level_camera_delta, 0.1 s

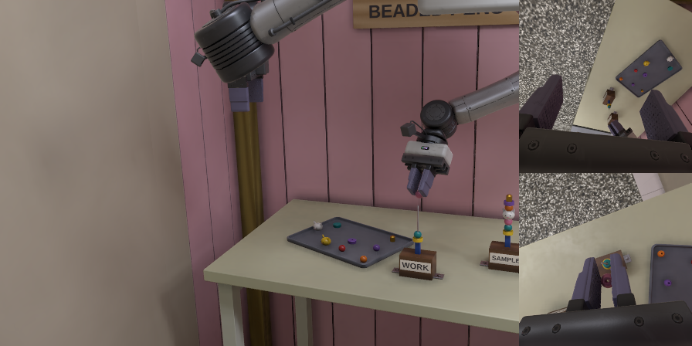R 324 463 1376, -39 75 -53, -80 0 60, 15. L -41 244 1376, 0 100 0, 28 0 96, 94. Base. Camera 665, -2 28 96, 100 6 0

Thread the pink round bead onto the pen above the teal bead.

R495503487500500500497 L500500500 B500500500
